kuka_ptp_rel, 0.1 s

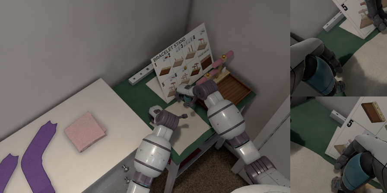R joints 44 14 -19 82 26 -72 -8, 806 -142 43, -1 -1 -100, 91 41 -2, 20, tips 22 38 154, 30 79 155, 5 79 154. L joints 40 12 -37 97 -2 -87 48, 714 34 42, -1 0 -100, -98 -21 1, 21, tips 21 -37 153, 30 -79 155, 5 -79 155. Torso joints 539. Base. Camera 52 279 1364, 53 -14 -83, -26 -97 0

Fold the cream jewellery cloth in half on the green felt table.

R: PTP_REL {A1 -1.19, A2 0.65, A3 0.30, A4 1.81, A5 0.20, A6 -0.43, A7 0.22}
R: GRIP(30.1)
R: SET_thumb({thumb_x 0.0, thumb_y -4.0, thumb_z 0.0})
R: SET_index({index_x 0.0, index_y 4.0, index_z 0.0})
R: SET_middle({middle_x 0.0, middle_y 4.0, middle_z 0.0})
L: PTP_REL {A1 -0.65, A2 -0.15, A3 -0.35, A4 1.01, A5 -0.61, A6 -0.59, A7 0.38}
L: GRIP(30.3)
L: SET_thumb({thumb_x 0.0, thumb_y 3.0, thumb_z 0.0})
L: SET_index({index_x 0.0, index_y -3.0, index_z 0.0})
L: SET_middle({middle_x 0.0, middle_y -3.0, middle_z 0.0})
